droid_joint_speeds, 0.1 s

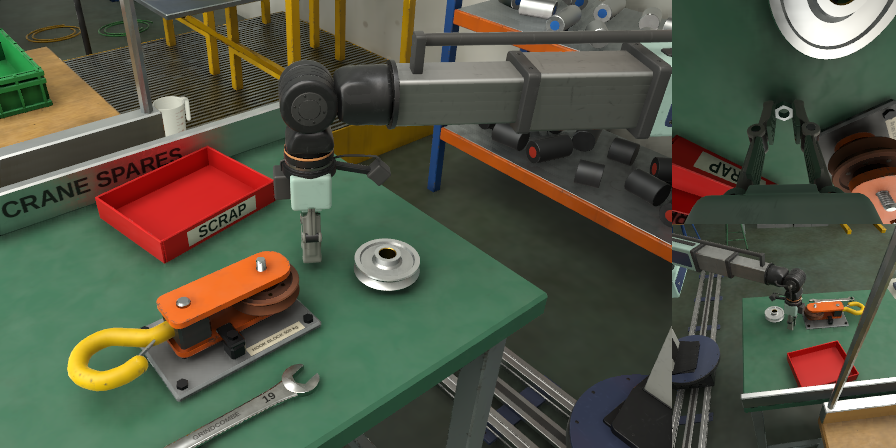R joints 32 91 134 134 0 -91 0, 670 -380 28, 0 0 -100, 52 85 0, 18. Torso joints 603. Base. Camera 1075 203 581, -49 -64 -59, -79 61 0

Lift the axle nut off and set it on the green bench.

[0.00, -0.05, 0.000, 0.000, 0.00, 0.04, 0.00, 0.64, 0.000, 0.000, 0.000, 0.00]
